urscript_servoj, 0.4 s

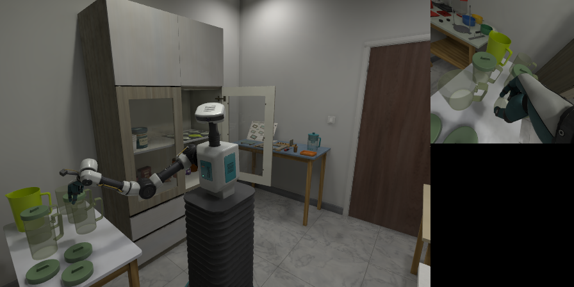R joints 61 13 65 -26 -99 72, 634 -445 1019, 26 1 -97, 6 -100 1, 13, tips 15 27 125, 15 67 125, 6 43 74, -10 40 66, -22 39 59. Torso joints 299. Base. Camera 900 826 1558, -71 -67 -23, -68 73 -1
servoj([1.0663, 0.2305, 1.1407, -0.4576, -1.7238, 1.2607])
rq_move(219)
set_thumb([0.015, 0.027, 0.125])
set_index([0.015, 0.067, 0.125])
set_middle([0.006, 0.043, 0.074])
set_ring([-0.010, 0.040, 0.066])
set_little([-0.022, 0.039, 0.059])
set_torso([0.299])
set_base([0.000, 0.000, 0.0000])

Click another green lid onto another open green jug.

servoj([1.1069, 0.0289, 1.0347, -0.6365, -1.7354, 1.3995])
set_thumb([0.015, 0.026, 0.125])
set_index([0.016, 0.067, 0.125])
set_middle([0.006, 0.044, 0.074])
set_little([-0.021, 0.039, 0.059])
set_base([0.000, 0.000, 0.0002])
